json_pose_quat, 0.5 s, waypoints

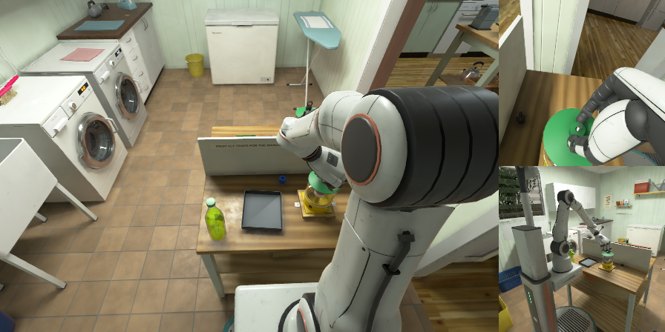R 528 -149 197, 30 -12 -95, -38 -93 -1, 10, tips 22 44 177, 22 88 178, 9 63 93, -14 60 83, -31 58 75. Base. Camera 20 153 827, 67 -3 -74, -4 -100 0
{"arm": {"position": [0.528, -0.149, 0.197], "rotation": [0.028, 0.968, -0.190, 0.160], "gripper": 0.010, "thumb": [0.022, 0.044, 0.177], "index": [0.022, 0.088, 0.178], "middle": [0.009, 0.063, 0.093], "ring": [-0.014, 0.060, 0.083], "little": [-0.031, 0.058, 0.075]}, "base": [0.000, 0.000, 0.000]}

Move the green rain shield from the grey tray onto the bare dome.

{"arm": {"position": [0.527, -0.148, 0.195], "gripper": 0.011, "thumb": [0.022, 0.043, 0.177], "index": [0.022, 0.089, 0.178], "middle": [0.009, 0.063, 0.094], "ring": [-0.014, 0.060, 0.082]}}
